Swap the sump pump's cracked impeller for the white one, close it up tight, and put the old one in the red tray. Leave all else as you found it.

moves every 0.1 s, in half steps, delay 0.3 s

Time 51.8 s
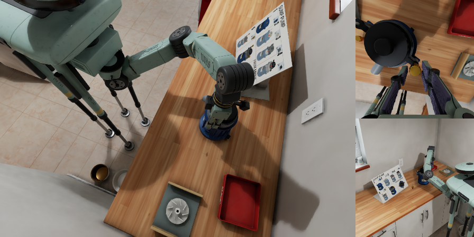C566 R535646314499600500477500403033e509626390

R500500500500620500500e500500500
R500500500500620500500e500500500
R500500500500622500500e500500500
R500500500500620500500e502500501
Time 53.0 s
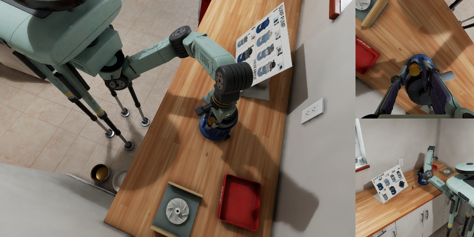C566 R535645314500600500470500595033e509626390

R500500500500612500488e500500500
R500500500500572500500
R500500500500530500500
hold
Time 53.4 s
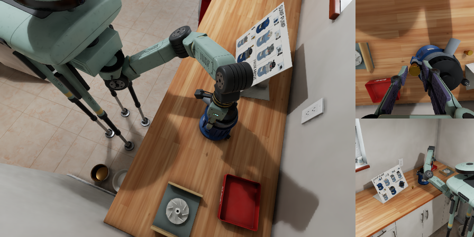C566 R535645314500600499552501585033e509626390

hold
hold
R500500500501490498495
R500500500501450498500
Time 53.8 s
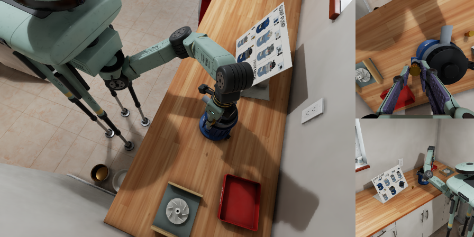C566 R535645314500600499570501571025e509626390

R500500500500408500500
R502500501500384500500
R502500501500382500500e477464508
R502500501500382500500e483472506
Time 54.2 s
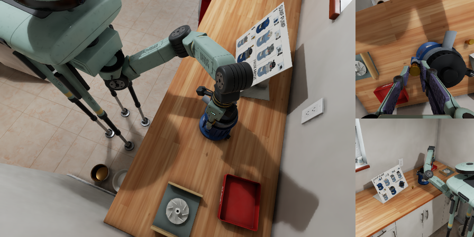C566 R535645314500600499551500586025e508625390

R502500501500378500500e492488502
R501500503500380500500e498496499
R501500503500380500500e498498499
R501500503500380500500e503502499
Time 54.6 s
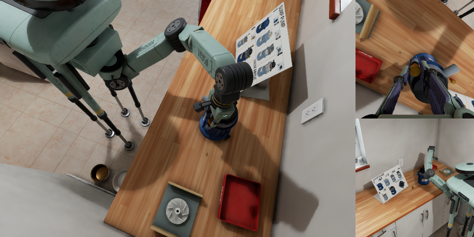C566 R535645314500600500469501595025e505619392

R501500503500380500500e500498500
R499500502500378500500e501500498
R499500502500380500500e498498499
R498500503500380500500e503504499
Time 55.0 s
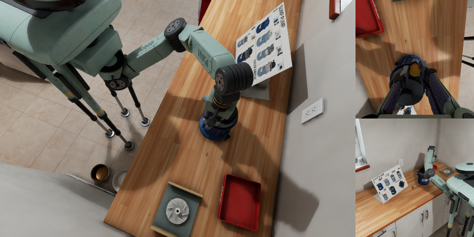C566 R535645314501600500407500538025e504619391

R498500503500380500500
R498500503500382500500e502502501
R499500502499380502500e503504499
R497500501501378503500e504506498
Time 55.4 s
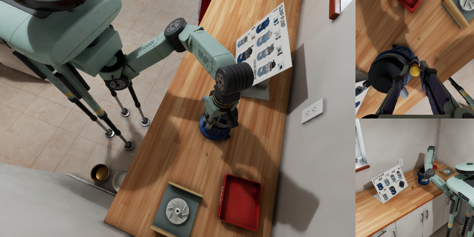C566 R536645314501600500412501453025e504619391

R497500501501382503500e500498500
R497500501500382500500e502500501
R497500501500380500500e502504501
R497500501499382502500e500502500
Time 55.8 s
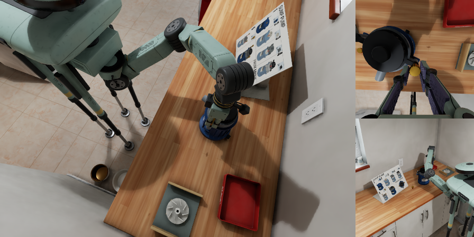C566 R536645314500600500478500402025e504619391

R498500499499378502500e500500500
R498500499500378500500e499498502
R498500499500388500500
R498500499500430500500
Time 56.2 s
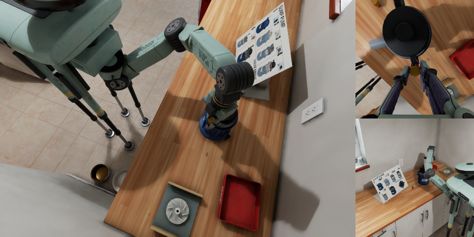C566 R536645314500600500560500420025e504619391

hold
R500500500500496500500
hold
R500500500500500500510
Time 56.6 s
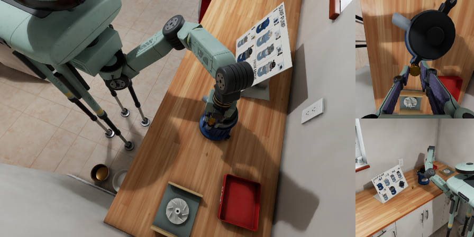C566 R535645314500600500596500472025e503617392

R500500500500500500508
hold
R500500500
R500500500500508500500
R500500500500548500500
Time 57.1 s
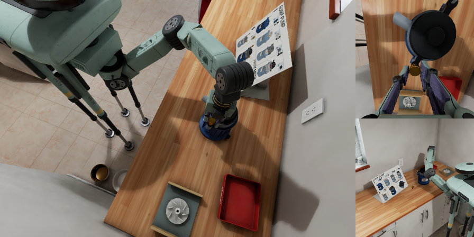C566 R535645314500600500596500472030e503617392

R500500500500592500500
R500500500500614500500
R500500500500618500500
R500500500500622500500
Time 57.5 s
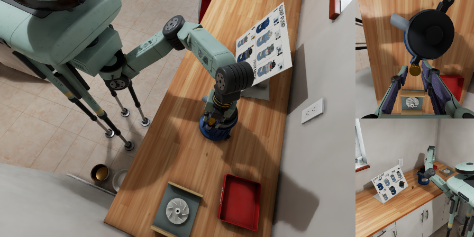C566 R535645314500600500591500459033e503618392

R500500500500622500500
R500500500500620500500e507512495
R500500500500618500500e501502498
R500500500501618498500e498496499
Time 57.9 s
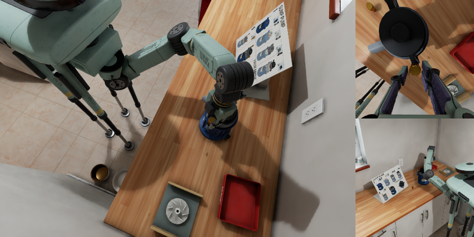C566 R535645314500600500530500405033e507624390

R500500500501620498500e498498499
R500500500500620500500e498498499
R500500500500620500500e500500500
R500500500500620500500e502502501
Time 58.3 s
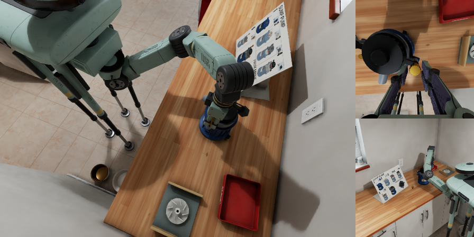C566 R535645314500600500447500415033e508625390

R500500500500618500500e502502501
R500500500500618500500e500500500
R500500500500622500500e500498500
R500500500500622500500e500500500
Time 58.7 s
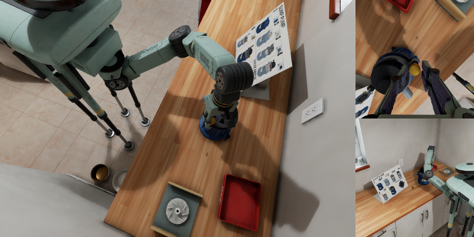C566 R535645314500600500401500486033e508625390

R500500500500618500500e500500500
R500500500500620500500e500502500
R500500500500622500500e501500498
R500500500500618500500e501500498
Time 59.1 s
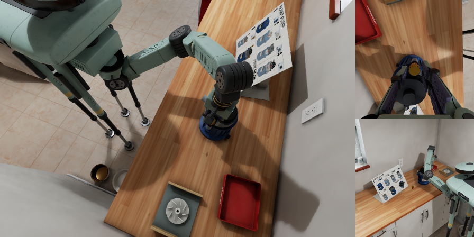C566 R535645314500600500425500566033e508625390

R501500498501618498500e500500500
R500500500500620500500e500500500
R498500499500612500488e500500500
R500500500500572500500
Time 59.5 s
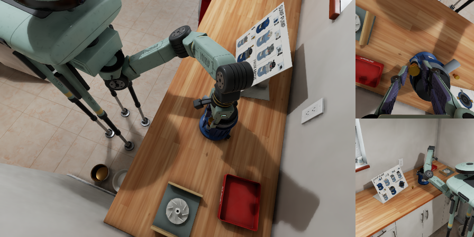C566 R535645314500600500502500600033e508626390

R500500500500528500500
hold
hold
R500500500500500500495
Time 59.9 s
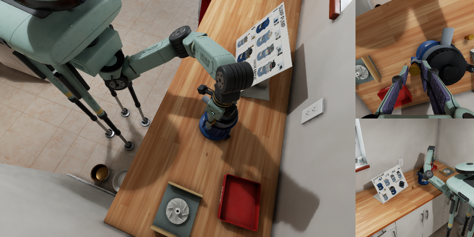C566 R535645314500600499568500573026e509626390

R500500500500492500500
R500500500500452500500
R500500500500408500500
R500500500500384500500
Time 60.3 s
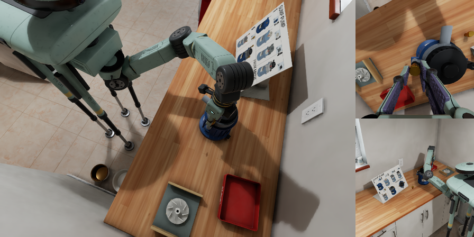C566 R535645314500600500570500572025e509626390

R502500501500382500500e476464509
R502500501500380500500e483472506
R501500503500382500500e492488502
R499500502500380500500e501502498
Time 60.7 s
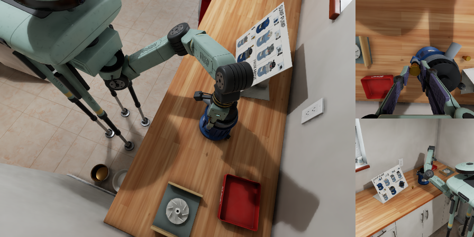C566 R535645314500600500523500597025e507623391

R499500502500378500500e498498499
R499500502500380500500e501500498
R499500502500378500500e500496500
R499500502500380500500e503504499
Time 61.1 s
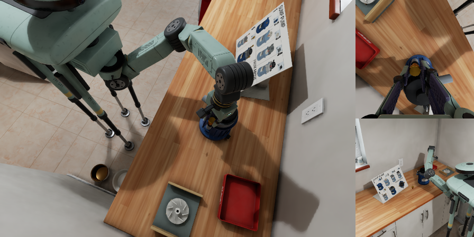C566 R535645314500600500440500580025e504619391

R499500502500380500500
R499500502500382500500e500502500
R499500502500378500500
R499500502500380500500e503504499
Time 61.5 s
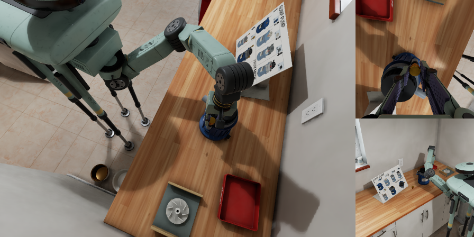C566 R536645314500600500400500505025e504619391

R497500501500382500500e504504500
R497500501499382502500e504506500
R497500501499382502500
R497500501499380502500e492488502
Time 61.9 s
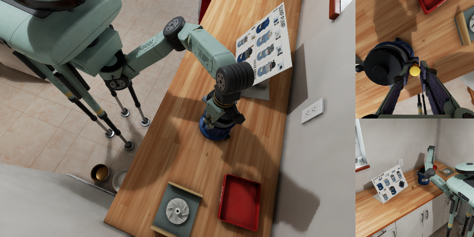C566 R536645314500600500431500427025e504618391

R497500501500380500500e497494501
R498500499500380500500e500500500
R498500499499382502500e500500500
R498500499499380502500e500500500
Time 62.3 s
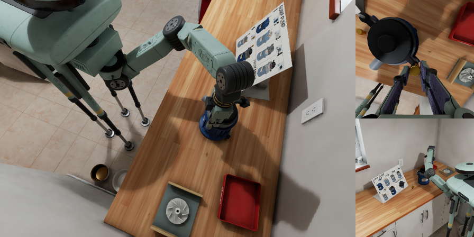C566 R536645314500600500510500401025e503617392

R500500500500390500510e502502501
R500500500500426500508
hold
R500500500499496502500
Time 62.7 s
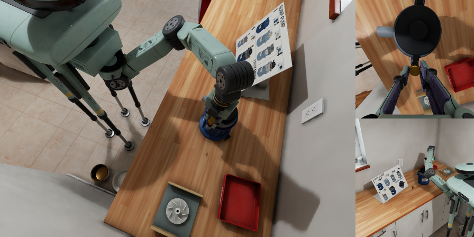C566 R535645314500600500582500443025e503617392

hold
R500500500500500500500
hold
hold
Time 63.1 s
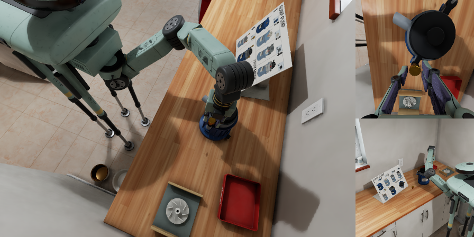C566 R535645314500600500596500472033e503617392

R500500500500548500500
R500500500500596500500
R500500500500616500500
R500500500500620500500
R500500500500620500500
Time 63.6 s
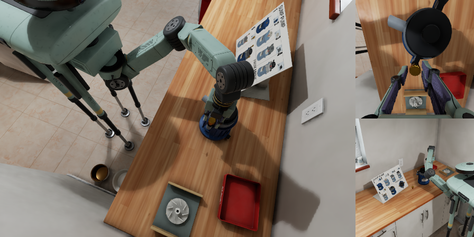C566 R535645314500600500587500452033e504618392

R500500500501618498500
R500502500501618498500e505508496
R500500500500618500500e498498499
R500500500500622500500e497496501
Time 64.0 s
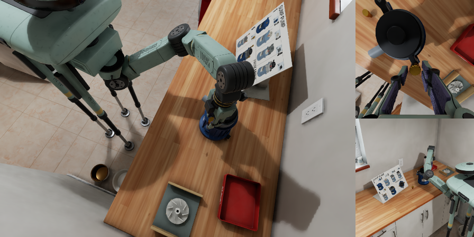C566 R535645314499600500519500402033e508624390

R500500500500620500500e500498500
R500500500500622500500e500498500
R500500500500620500500e500500500
R500500500500620500500e500500500
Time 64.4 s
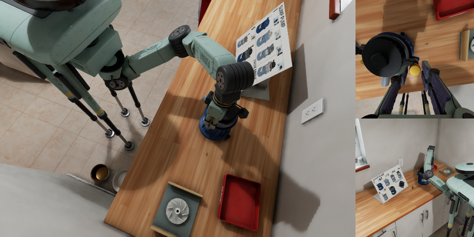C566 R535645314500600500438500421033e508625390

R500500500500622500500e500500500
R500500500500620500500e500500500
R500500500500618500500e500502500
R500500500500618500500e500502500
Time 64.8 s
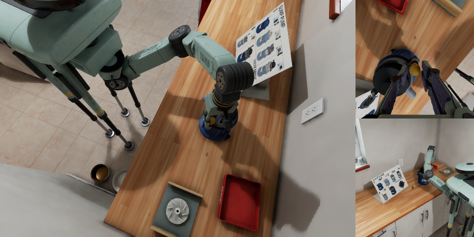C566 R535645314500600500400500497033e508625390

R500500500500620500500e502502501
R500500500500618500500e502500501
R500500500500620500500e500500500
R500500500500620500500e500502500
